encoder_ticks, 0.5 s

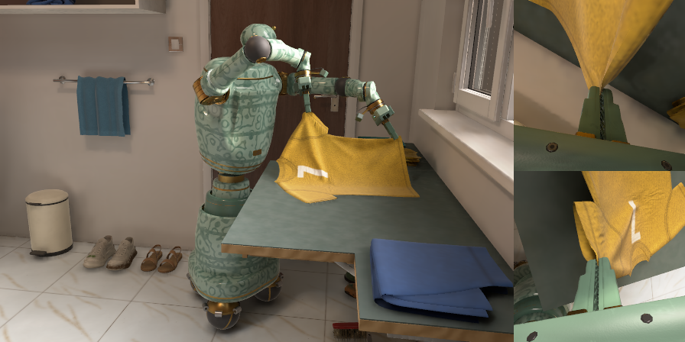R joints 134 9 -96 110 139 -113 100, 427 -15 1044, 33 -19 -93, 51 -79 34, 2. L joints 102 22 -88 72 81 -83 -62, 732 137 953, 61 5 -79, -50 79 -34, 2. Torso joints 238. Base. Camera 1458 -1606 1289, -61 75 -26, 78 63 1
3574,2150,953,3299,3631,758,3187,2,3205,2297,1045,2869,2968,1100,1343,2,238,0,0,2048

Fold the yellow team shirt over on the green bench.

3619,2138,865,3261,3625,879,3065,0,3130,2259,1132,2794,2926,1077,1292,0,288,0,0,2048
